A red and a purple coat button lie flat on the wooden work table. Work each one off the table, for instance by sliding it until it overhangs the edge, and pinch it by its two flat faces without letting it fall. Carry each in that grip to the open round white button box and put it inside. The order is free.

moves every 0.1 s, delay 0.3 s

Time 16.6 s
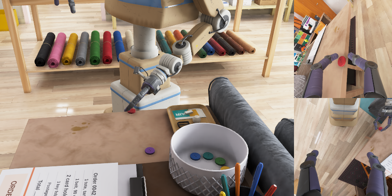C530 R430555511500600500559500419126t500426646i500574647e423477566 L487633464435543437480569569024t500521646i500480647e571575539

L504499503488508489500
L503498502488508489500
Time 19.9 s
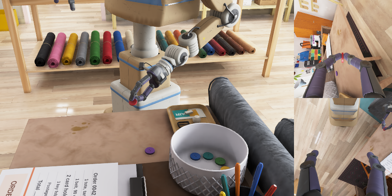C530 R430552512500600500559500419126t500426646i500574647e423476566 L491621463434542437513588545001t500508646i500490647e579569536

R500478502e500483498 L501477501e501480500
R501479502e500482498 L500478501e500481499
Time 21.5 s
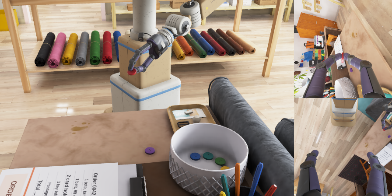C530 R430525511500600500559500419126t500426646i500574647e421452564 L491595462435543437513588546001t500508646i500490647e579541535

L527502460509488497500
L529502457509488497500
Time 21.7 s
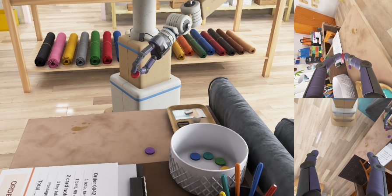C530 R430525512500600500559500419126t500426646i500574647e421452564 L494595457439547436512585551001t500508646i500490647e579542535

L530503455510488497500
L529503455510489497500t500497499
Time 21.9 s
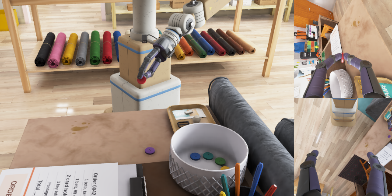C530 R430525511500600500559500419126t500426646i500574647e421452564 L500597449445552435508581558001t500508646i500490647e580543531

L529502454510488497500
L530501455510488497500i500508497
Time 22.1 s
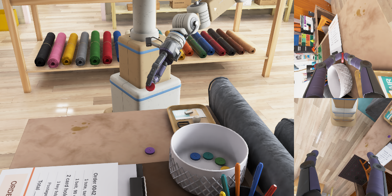C530 R430525511500600500559500419126t500426646i500574647e421452564 L506598440452558434505577564001t500508646i500490647e582545525

L530499456510488498500t500496498i500509496
L530498456509489498500t500495498i500510495
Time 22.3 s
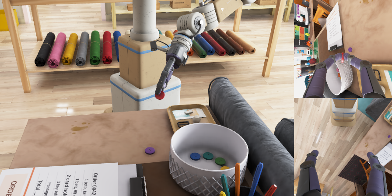C530 R430525511500600500559500419126t500426646i500574647e421452564 L513599430459564435501572570001t500508646i500490647e585545515

L530498455509488497500t500496498i500509496
L530498455510488497500t500495498i500510496
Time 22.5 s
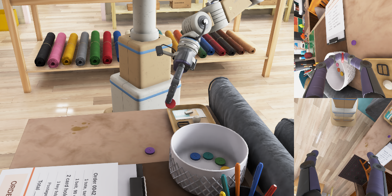C530 R430525511500600500559500419126t500426646i500574647e421452564 L519600420465569437496566575001t500509646i500491647e588544505

L530501456511488497500t500494498i500511495e491488450
L528508459511488497500t500493497i500512494e486490454
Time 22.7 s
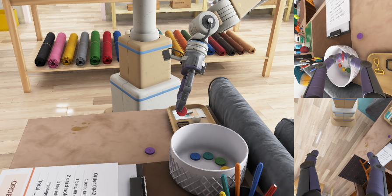C530 R430525511500600500559500419126t500426646i500574647e421452564 L526600410472574439491561578001t500508646i500491647e590541494

L523522466510488497500i500513494e479498461
L516536477510489497500t500492497i500514494
